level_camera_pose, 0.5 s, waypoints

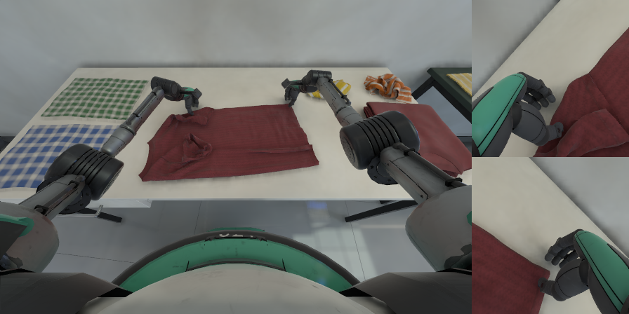R 256 514 617, 0 100 5, -10 -5 99, 30, tips 15 24 124, 21 69 125, 4 70 125, -12 70 121, -28 72 109. L -197 515 568, 0 100 4, -20 4 -98, 36, tips 15 -21 124, 21 -72 125, 4 -72 125, -12 -73 122, -28 -75 109. Base. Head 0 54. Camera 1322, 0 86 51, 100 0 0
R564629404500600505490495599030t500500500i500500500m500500500r500500500l500500500 L451629392500600504480504402036t500500500i500500500m500500500r500500500l500500500 B500500500 E500500

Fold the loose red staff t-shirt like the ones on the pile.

R563632403500600505489495599031t500500501i500501500 L450633391500600504480504402036m500499500 E500498
